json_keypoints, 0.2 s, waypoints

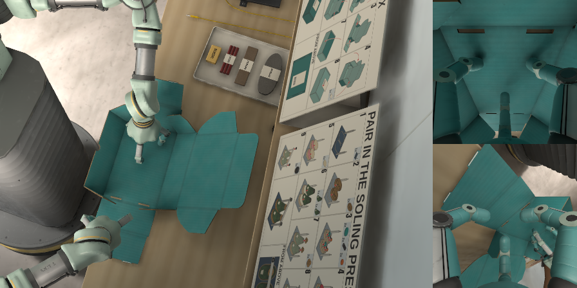R 483 -170 86, -10 36 -93, -35 86 37, 49, tips 0 -32 134, 28 16 133, -28 16 133. L 469 100 21, 1 -14 -99, 81 58 -8, 74, tips 0 45 147, 39 -23 147, -39 -23 146. Base. Camera 804 -390 1593, -8 34 -94, 94 33 4
{"right": {"points": [494.9, -213.3, 197.3, 495.1, -199.7, 73.2, 471.3, -140.5, 98.6], "thumb": [0.0, -32.3, 133.7], "index": [28.2, 16.2, 133.3], "middle": [-28.0, 16.1, 133.3]}, "left": {"points": [468.1, 117.7, 139.8, 507.1, 127.8, 17.4, 431.0, 73.2, 24.7], "thumb": [0.0, 44.7, 146.5], "index": [38.8, -22.6, 146.6], "middle": [-39.2, -22.5, 146.3]}, "base": [0.0, 0.0, 0.000]}

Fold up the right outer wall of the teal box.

{"right": {"points": [413.5, -256.2, 155.4, 417.3, -227.4, 34.0, 424.2, -167.8, 67.9], "thumb": [0.0, -32.4, 134.2], "index": [27.8, 16.1, 132.9], "middle": [-28.0, 16.2, 133.2]}, "left": {"points": [467.3, 120.2, 130.7, 507.1, 128.8, 8.3, 430.5, 73.7, 16.1], "thumb": [0.0, 48.3, 147.0], "index": [37.1, -21.8, 147.9], "middle": [-39.1, -22.6, 146.3]}, "base": [-0.1, 0.2, 0.000]}
